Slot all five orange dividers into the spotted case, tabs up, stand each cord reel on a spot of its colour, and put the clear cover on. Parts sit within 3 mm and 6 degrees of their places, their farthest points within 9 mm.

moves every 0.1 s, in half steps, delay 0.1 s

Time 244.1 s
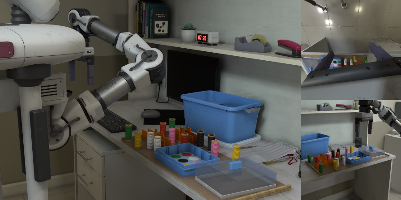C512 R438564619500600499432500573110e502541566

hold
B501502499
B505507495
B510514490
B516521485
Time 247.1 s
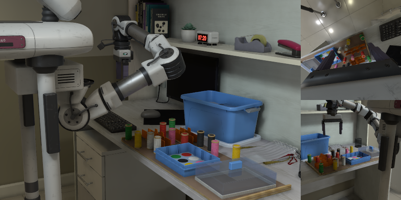C512 R474572665500600499476501597102e518542592

R526538515500536500500
R529538514501536498496
R529538514503536499500
R527538513502538501496
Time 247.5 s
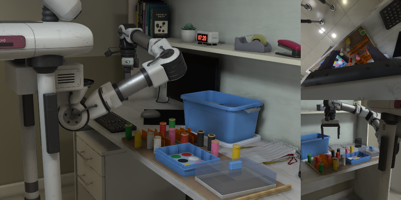C512 R480580668500600499503501600094e519543590

R529540514500536500500
R528540515500536500496e508516502
R528538515500536500500e514532509
R526538515500536500496e512528503
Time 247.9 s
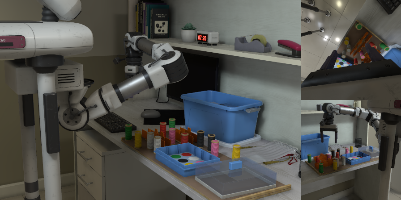C512 R486589671499600499530501595086e521546590

R527540513501536498500e507516499
R529540514503538499496e504508497
R529542514502538501500
R528542515500536500496
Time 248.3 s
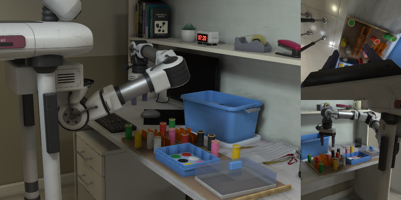C512 R492598674500600500556500583078e522549590

R526544515500536500500
R527546513501536498496
R529548514501536498500
R526550515502536501496
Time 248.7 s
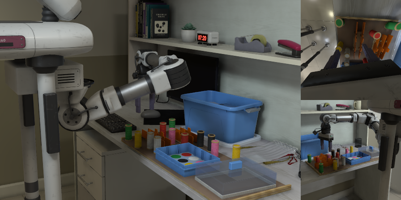C512 R497607677500600500576500565070e523551591

R524552511502532501500
R520550509500524500496
R513538506500514500500
R505524503500506500496
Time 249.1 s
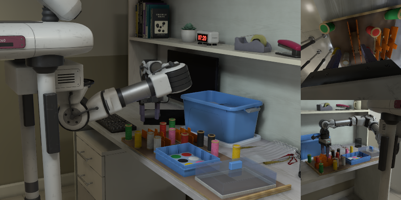C512 R501618679500600500587500550062e524555592

hold
R500502500501500498496
hold
R500500500500500500496
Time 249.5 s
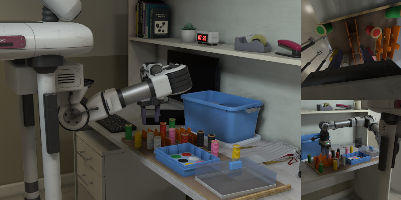C512 R502619679500600500587500549054e524556592

hold
R498500499500500500496
hold
R500498500500500500496
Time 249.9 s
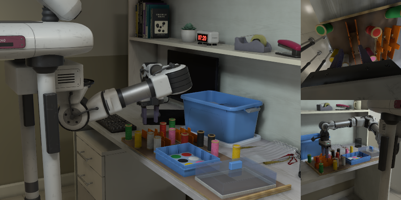C512 R502619679500600500587500549046e524556592

hold
R500500500500500500496
hold
R500502500500500500496
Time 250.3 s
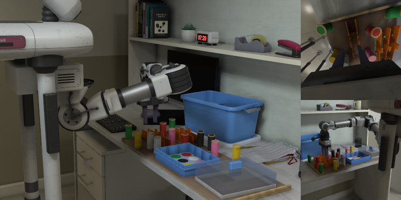C512 R502619679500600500587500549038e524556592

R500512500
R499524502500500500496
R499532502
R500534500500502500496
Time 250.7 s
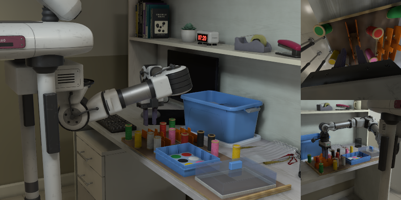C512 R502623680500600500587500549030e524558593

R500534500
R500532500500500500496
R502526501
R500516500500500500496
